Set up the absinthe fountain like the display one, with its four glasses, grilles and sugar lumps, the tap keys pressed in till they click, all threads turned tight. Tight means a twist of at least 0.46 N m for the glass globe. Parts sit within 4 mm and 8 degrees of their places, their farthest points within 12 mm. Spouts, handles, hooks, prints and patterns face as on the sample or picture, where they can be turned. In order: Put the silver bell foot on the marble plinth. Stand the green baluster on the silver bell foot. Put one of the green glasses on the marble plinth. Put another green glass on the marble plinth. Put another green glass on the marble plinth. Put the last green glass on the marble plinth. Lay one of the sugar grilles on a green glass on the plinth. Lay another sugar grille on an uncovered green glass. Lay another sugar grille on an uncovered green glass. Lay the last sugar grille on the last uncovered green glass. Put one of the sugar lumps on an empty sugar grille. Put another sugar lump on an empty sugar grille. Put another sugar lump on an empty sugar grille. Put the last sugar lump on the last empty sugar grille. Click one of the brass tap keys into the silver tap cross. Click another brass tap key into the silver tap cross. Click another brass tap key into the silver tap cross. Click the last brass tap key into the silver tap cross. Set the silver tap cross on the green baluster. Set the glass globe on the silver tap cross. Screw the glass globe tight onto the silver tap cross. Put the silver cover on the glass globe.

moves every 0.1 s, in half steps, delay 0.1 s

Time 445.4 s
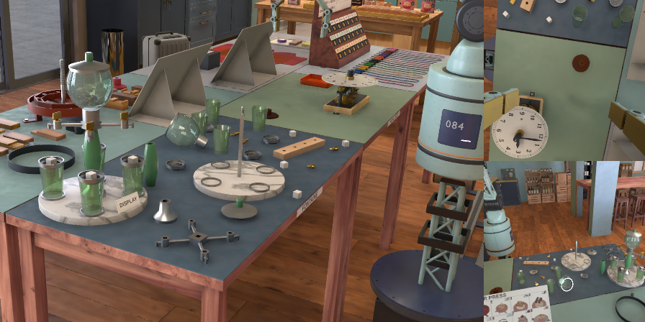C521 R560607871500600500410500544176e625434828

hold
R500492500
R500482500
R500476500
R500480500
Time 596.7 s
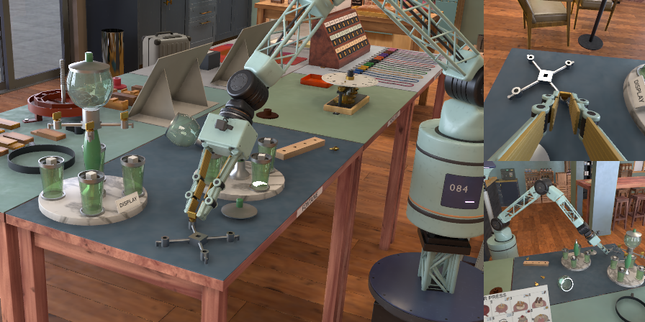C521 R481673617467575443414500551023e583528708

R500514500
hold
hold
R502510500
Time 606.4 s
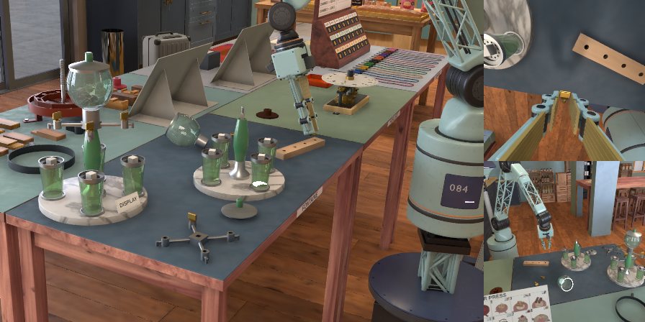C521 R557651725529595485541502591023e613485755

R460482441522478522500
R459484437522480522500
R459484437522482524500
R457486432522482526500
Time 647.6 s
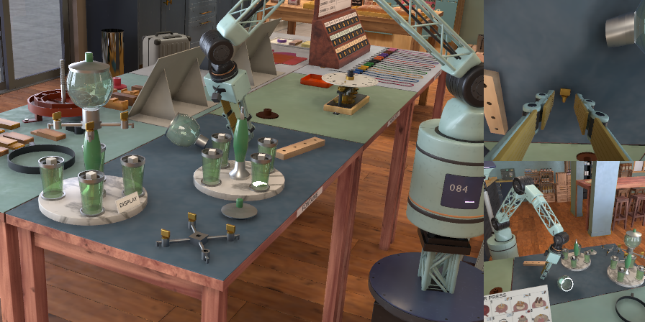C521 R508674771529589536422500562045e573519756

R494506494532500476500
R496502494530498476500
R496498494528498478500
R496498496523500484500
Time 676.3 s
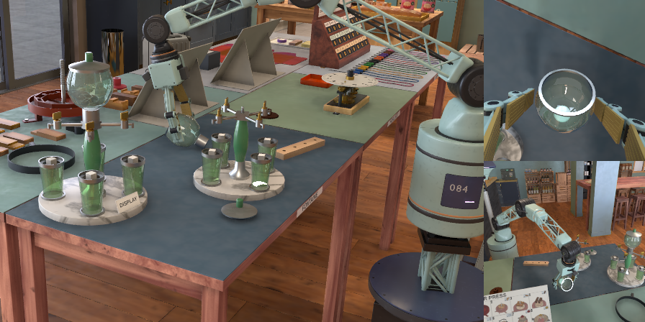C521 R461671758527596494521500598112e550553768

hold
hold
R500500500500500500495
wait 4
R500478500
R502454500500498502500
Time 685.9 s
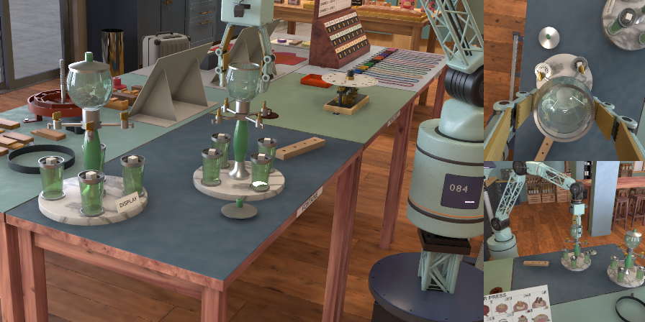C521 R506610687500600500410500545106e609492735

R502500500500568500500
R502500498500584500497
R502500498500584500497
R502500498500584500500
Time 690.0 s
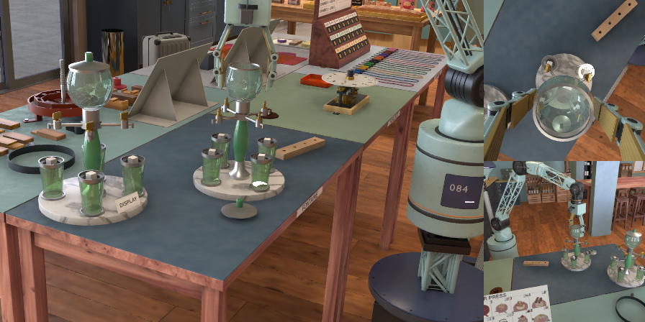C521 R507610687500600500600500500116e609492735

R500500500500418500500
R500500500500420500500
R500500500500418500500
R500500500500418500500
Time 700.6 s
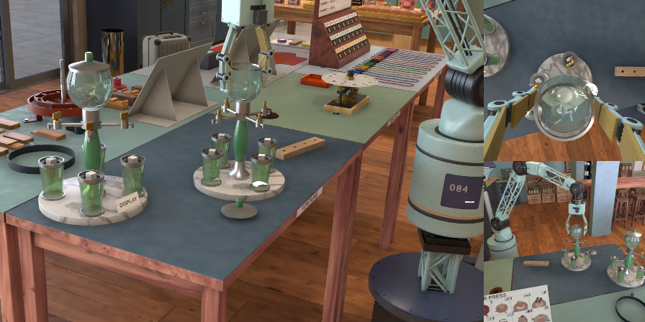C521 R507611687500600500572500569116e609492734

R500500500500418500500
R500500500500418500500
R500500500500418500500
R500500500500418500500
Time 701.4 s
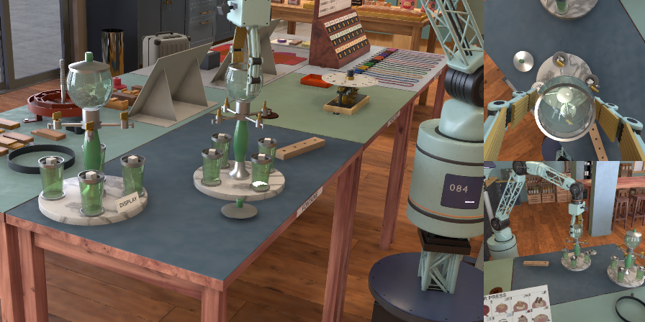C521 R507610687500600500454500589116e609492735

R500500500500418500500
R502500500500418500500
R500500500500418500500
R500500500500420500500
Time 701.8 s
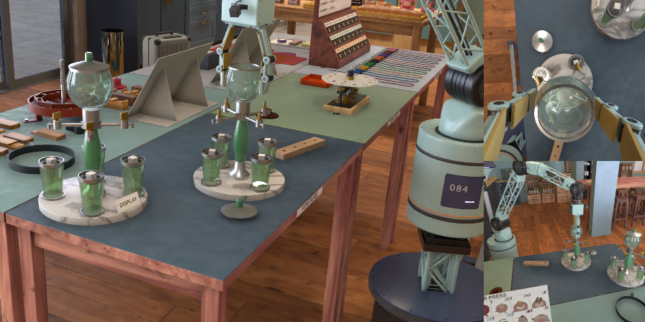C521 R507611687500600500411500546116e609492735

R500500500500420500500
R500500500500418500500
R500500500500418500500
R500500500500418500500
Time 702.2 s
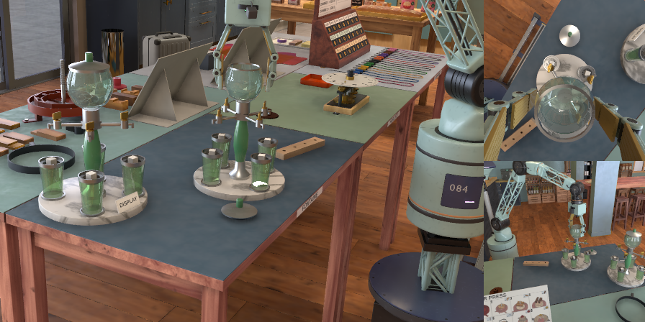C521 R507610687500600500400500495116e609492735

R500500500500418500500
R500500500500418500500
R500500500500418500500
R500500500500418500500
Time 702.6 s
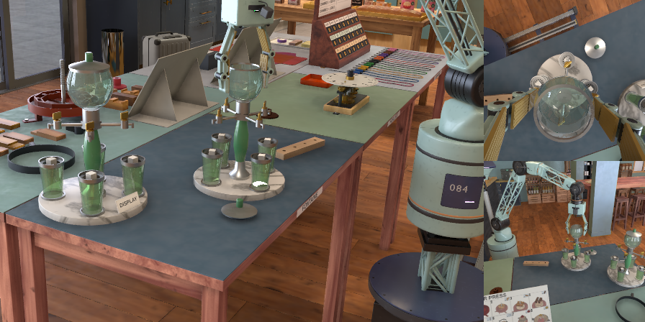C521 R507610687500600500421500438116e609492735

R500500500500418500500
R500500500500420500500
R500500500500420500500
R500500500500420500500
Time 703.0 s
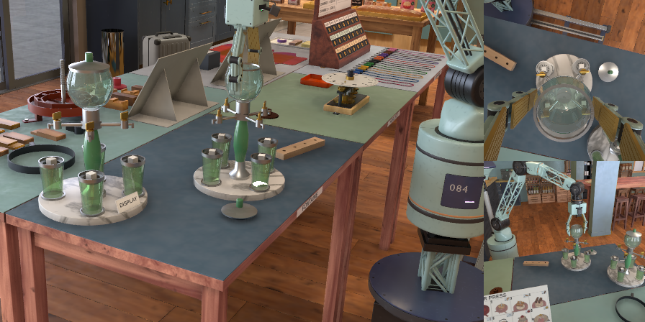C521 R507610687500600500471500404116e609492735

R500500500500446500500
R500500500500478500500
hold
R500500500500502500488
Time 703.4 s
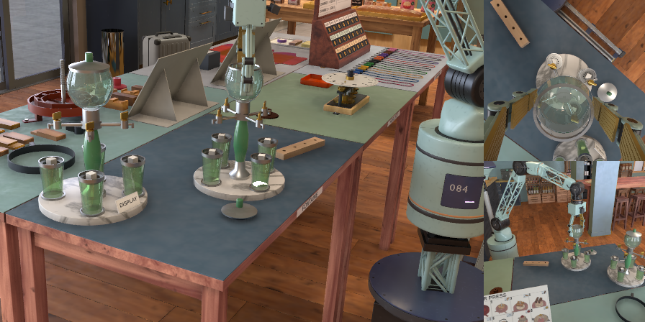C521 R507610687500600500511500401116e609492734

hold
hold
hold
hold
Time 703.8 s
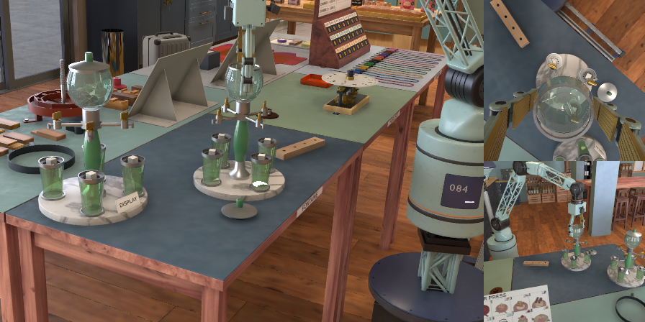C521 R507610687500600500510500400108e609492734

hold
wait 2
R500502498500532500500
R500502498500566500500
R500502498500584500500
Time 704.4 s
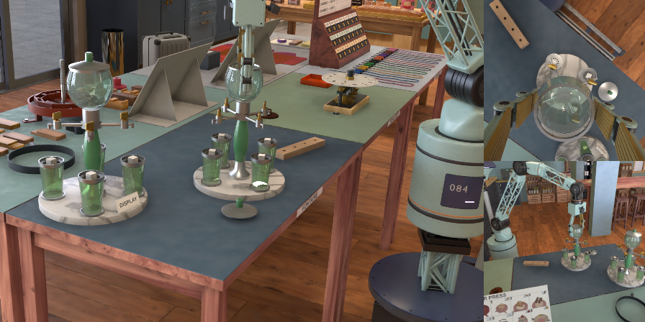C521 R507610687500600500502500400106e609492734

R500502498500584500500
R500502498500584500500
R500502498500582502500
R500502498500582502500
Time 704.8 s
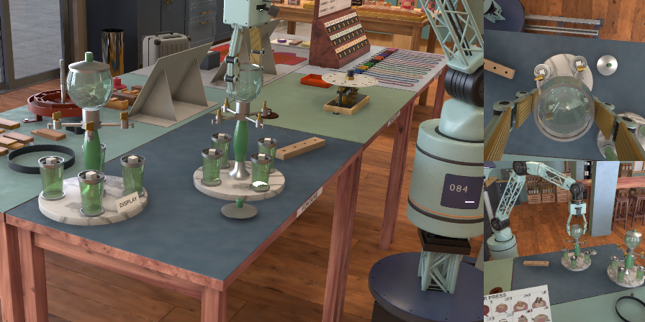C521 R507610687500600500444501417106e609492734

R500502498498582500500
R500502498498582500500
R500502498500582502500
R500502498500582502500
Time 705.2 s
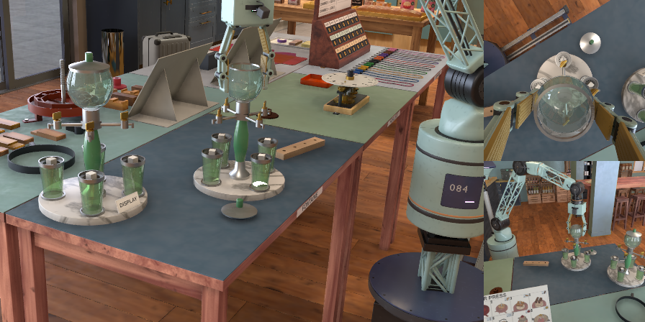C521 R507610687500600500404501471106e609492734

R502502498500582502500
R500502500500582502500
R500502500500582502500
R500502498500582502500
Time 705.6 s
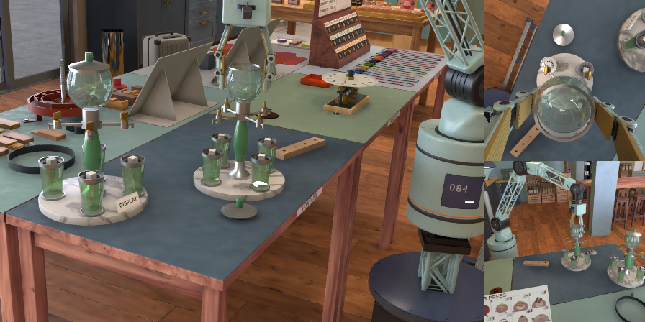C521 R507610687501600501403501524106e609492734

R502502498500582502500
R502502498500582502500
R502502500500582502500
R502502500500582500500
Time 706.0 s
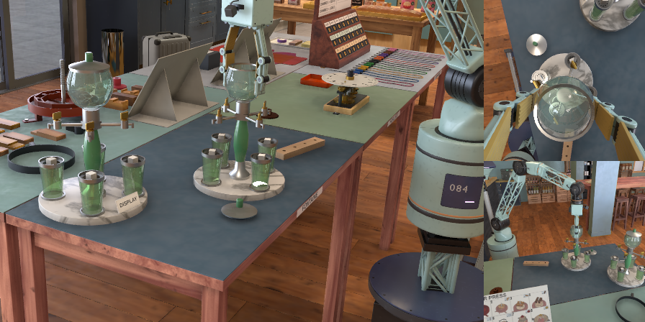C521 R507611687501600500434501575106e609492735

R502502498502582500500
R502502498502582500500
R502502498502582500500
R502502498502582500500
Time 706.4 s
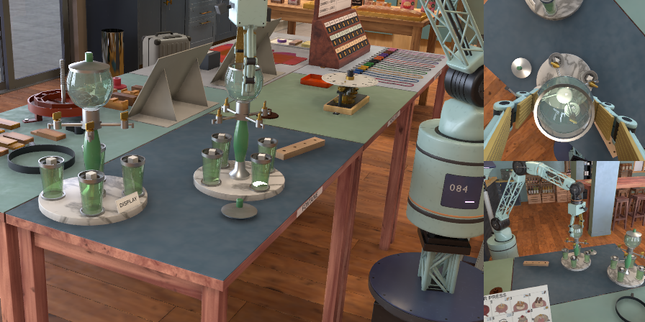C521 R506611687500600500497500600106e609492735

R502500498502582500500
R502500498502582500500
R502500498500580500500
R502500498500582498500
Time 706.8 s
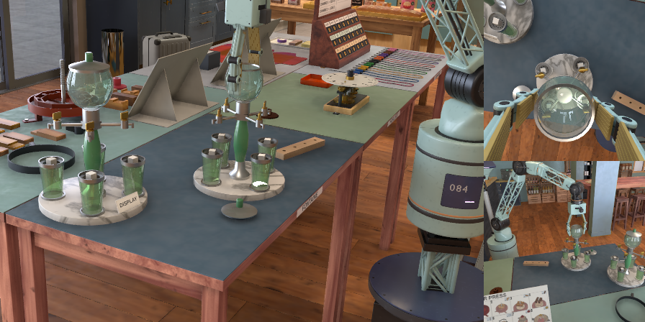C521 R507611687499600500555500584106e610492735

R500500498500582498500
R500500498500582498500
R500500498500582498500
R500500498500582498500
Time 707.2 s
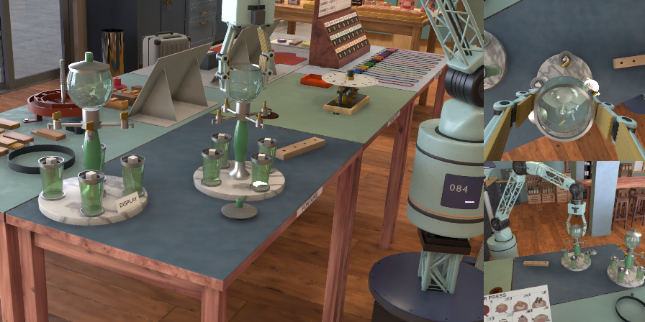C521 R507611687500600500593500537106e609492735

R500500498500582498500
R500500498500582498500
R500500498500582500500
R500500498500582500500
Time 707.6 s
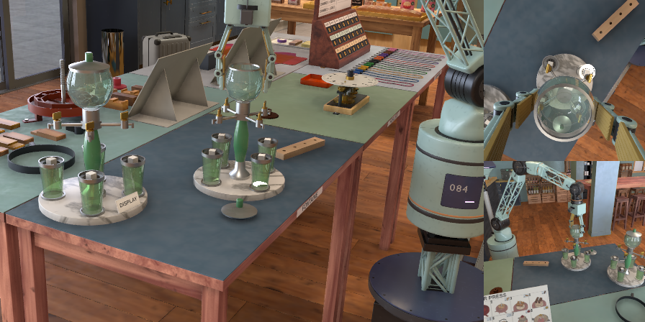C521 R507611687500600500597500477106e609492735

R500500498500582500500
R500500498500582500500
R500500498500570500500
R500500498500540500500
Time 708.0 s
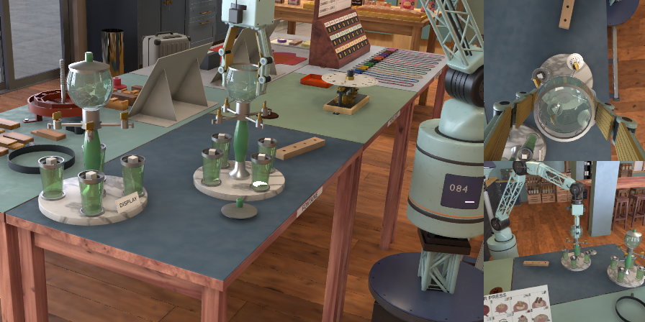C521 R507611687500600500572500431106e609492734

hold
hold
R500500498500500500510
hold
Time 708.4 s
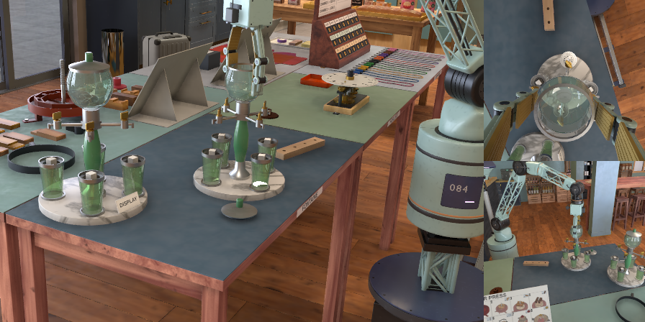C521 R507611687500600501559500419106e609492734

hold
hold
R500500500500498500500
R500500502500474500500
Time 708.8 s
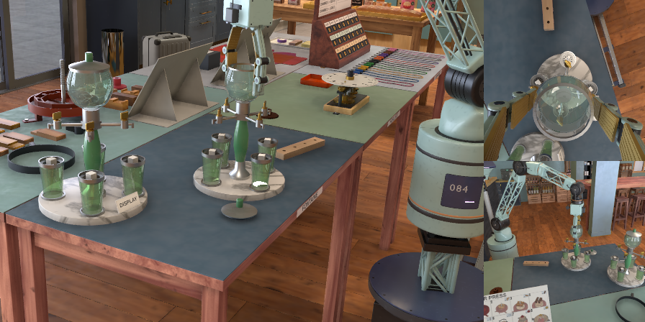C521 R507611687500600500558500419116e609492734

R500500502500442500500
R500500500500422500500
R500500500500416500500
R500500500500416500500
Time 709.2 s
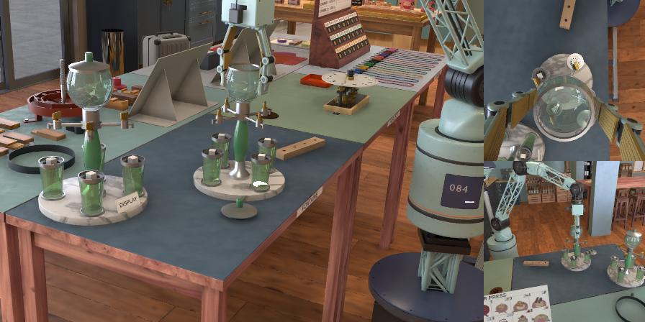C521 R507611687500600500587500451116e609492734

R500500500500416500500
R500500500500416500500
R500500500500416500500
R500500500500418500500
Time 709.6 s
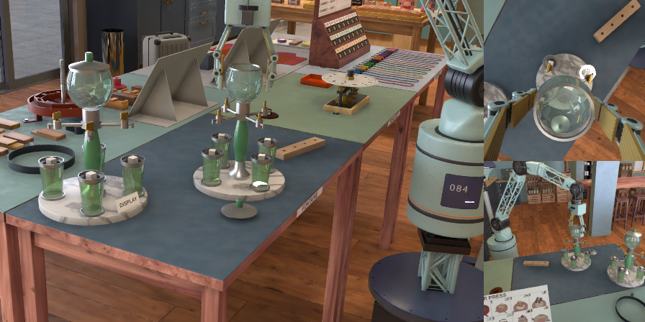C521 R507611687500600500600500503116e609492734

R500500500500418500500
R500500500500418500500
R500500500500418500500
R500500500500416498500
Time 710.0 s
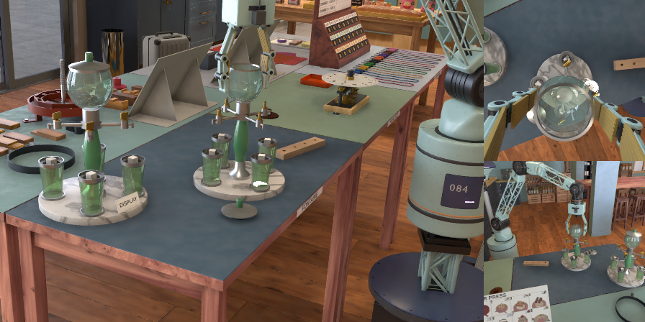C521 R507611687500600500575500566116e610492735

R500500500500416498500
R498500500500416500500
R500500500500418500500
R500500500500418500500
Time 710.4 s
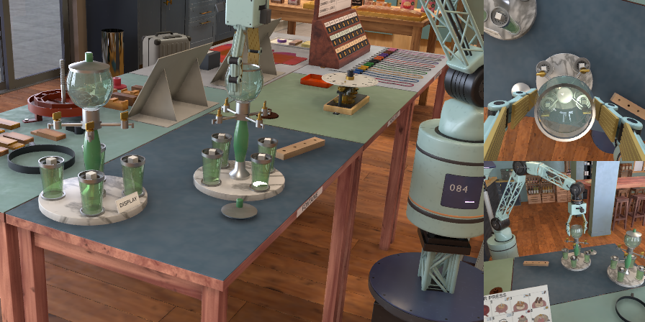C521 R507611687500600500529500596116e609492735

R500500500500418500500
R502500500500416500500
R500500500500416500500
R500500500500418500500
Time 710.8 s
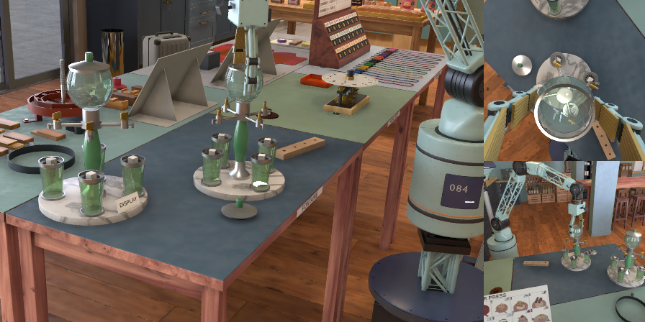C521 R507611687500600500468500595116e609492735

R500500500500418500500
R500500500500418500500
R500500500500416500500
R500500500500418500500
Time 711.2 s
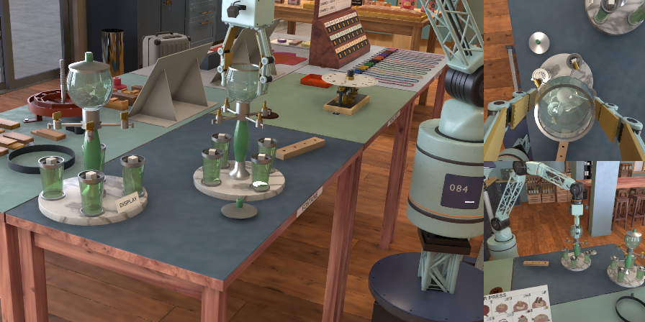C521 R507611687500600500415500553116e609492735

R500500500500418500500
R500500500500416500500
R500500500500416500500
R500500500500418500500
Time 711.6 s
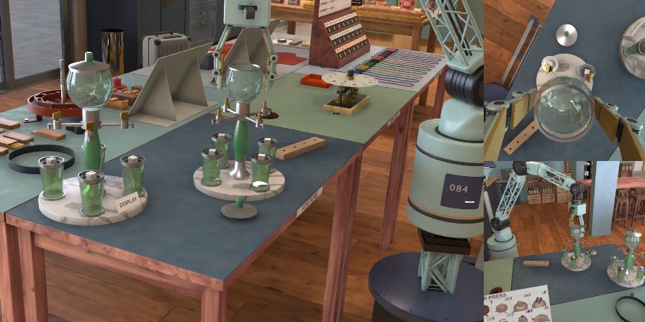C521 R507611687500600500400500501116e609492734

R500500500500418500500
R500500500500416500500
R500500500500416500500
R500500500500418500500
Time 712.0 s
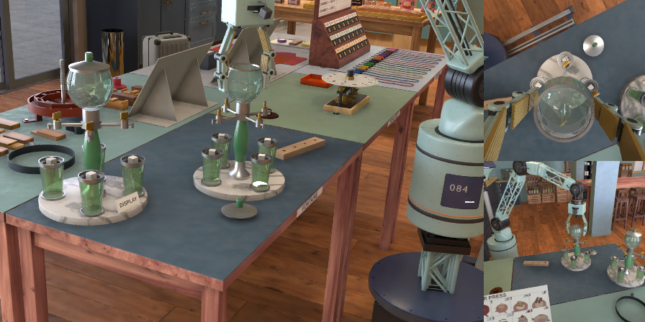C521 R507611687500600500418500443116e609492734

R500500500500422500500
R500500500500448500500
R500500500500480500500
hold
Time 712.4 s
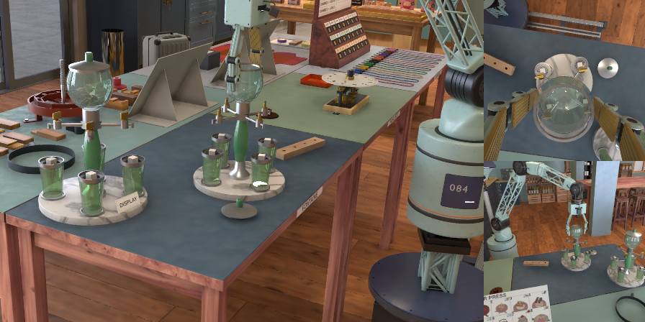C521 R507611687500600500459500409116e609492734

R500500500500502500489
hold
hold
hold
hold
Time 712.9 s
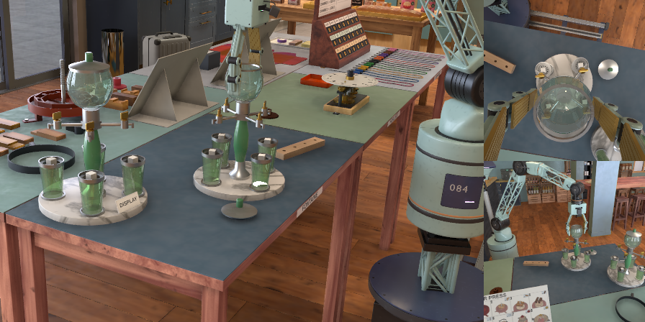C521 R507611687500600500459500409116e609492734

hold
hold
hold
R500500500500500500497
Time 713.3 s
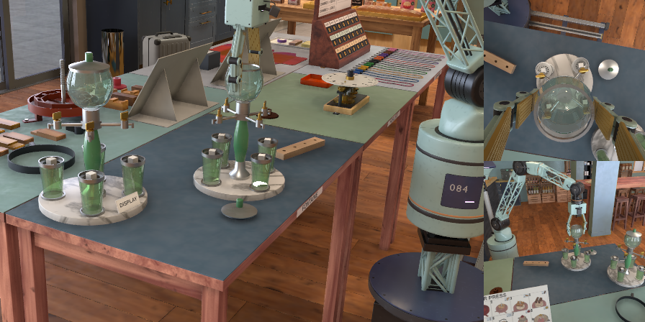C521 R507611687500600500459501409106e609492734

hold
hold
R500500500500532500496
R500500500500566500508
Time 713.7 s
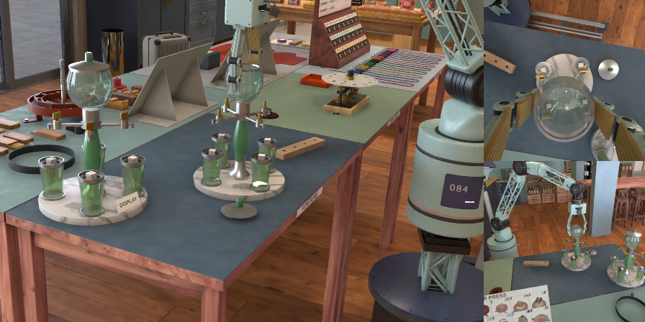C521 R507611687500600500457501410106e609492734

R500500500500582500500
R500500500500582500500
R500502500500580500500
R500502500500580502500
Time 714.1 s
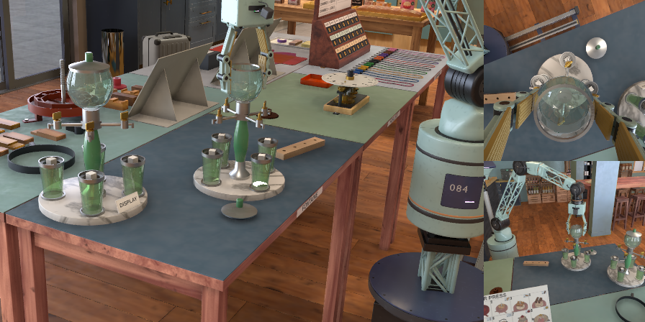C521 R507611687500600500414501449106e609492734

R500502500500580502500
R500502500500580502500
R500502500500582502500
R500502500500582502500
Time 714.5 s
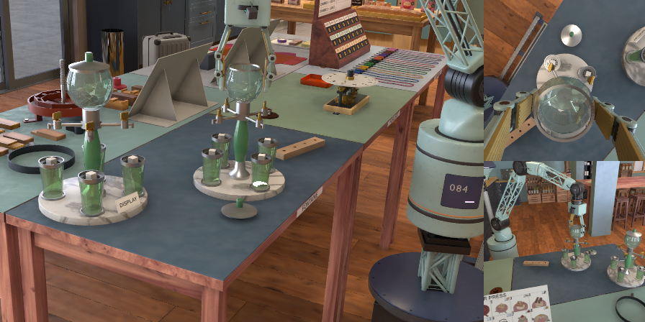C521 R507611687501600500400501507106e609492734

R500502500500580502500
R502502500500580502500
R502502500502580500500
R502502500502580500500
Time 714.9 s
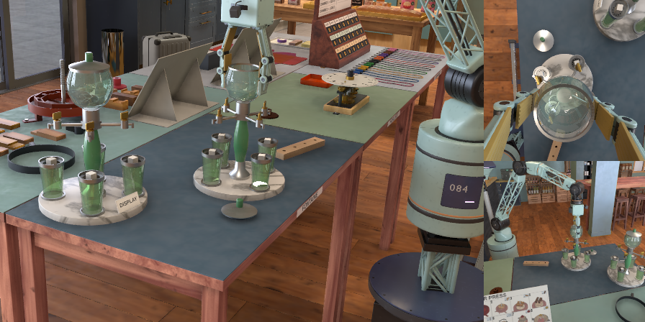C521 R506611687500600499422500563106e609492735

R502502500502582500500
R502502500502582500500
R502502500502580500500
R502502500502580500500
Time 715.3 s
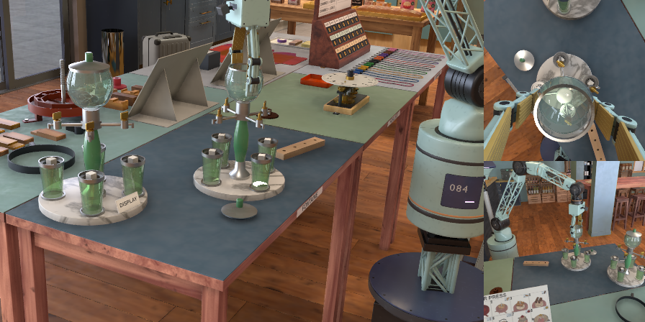C521 R506611687500600499472501596106e609492735

R502502498502580500500
R502502498502580500500
R502502498502582500500
R502502498500580498500
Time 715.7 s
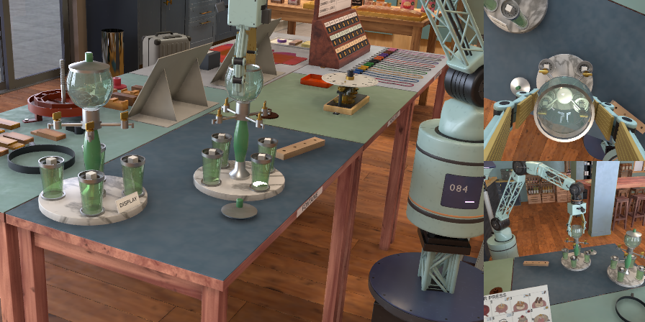C521 R506611687500600500531500595106e609492735

R502502498500580498500
R502504498500580498500
R502504498500582498500
R502504498500580498500
